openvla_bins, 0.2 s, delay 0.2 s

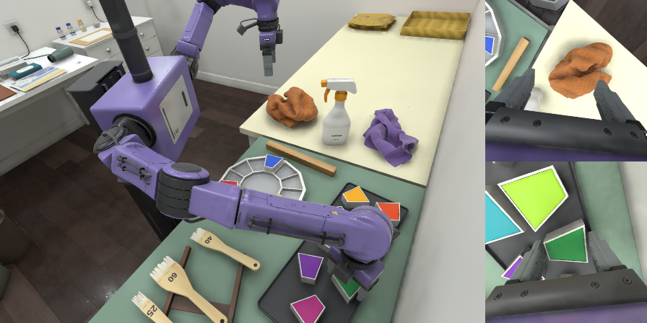R 240 272 603, 12 71 69, 61 49 -62, 68. L 98 -341 933, 12 72 69, 17 -70 70, 94. Base. Camera 1534, -12 -72 -69

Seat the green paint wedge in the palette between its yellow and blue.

128 128 128 128 128 128 141 128 128 128 128 128 128 255 128 128 128
